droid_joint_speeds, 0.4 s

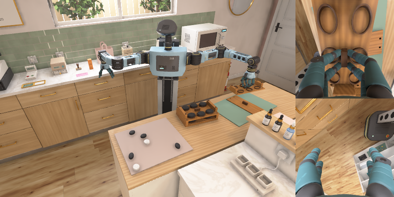R joints 98 27 85 115 83 89 -52, 77 -590 182, 0 0 -100, 0 100 0, 112, tips 19 -66 131, 19 66 131, -19 66 131, -19 -66 131. L joints 87 130 -87 92 -88 91 -13, 137 677 164, 0 0 -100, 90 43 0, 9, tips 19 12 130, 19 -14 131, -19 -14 130, -19 12 130. Torso joints 682. Base. Camera 1566 79 916, -83 -15 -54, -15 99 -4

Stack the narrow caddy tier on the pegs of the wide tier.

[0.00, 0.00, 0.00, 0.01, 0.00, 0.00, 0.00, 0.00, 0.000, 0.000, 0.000, 0.000, 0.000, 0.000, 0.000, 0.000, 0.000, 0.000, 0.000, 0.000, 0.00, 0.00, 0.00, -0.01, 0.00, 0.00, 0.00, 1.00, 0.000, 0.000, 0.000, 0.000, 0.000, 0.000, 0.000, 0.000, 0.000, 0.000, 0.000, 0.000, 0.000, 0.125, -0.196, -0.007]
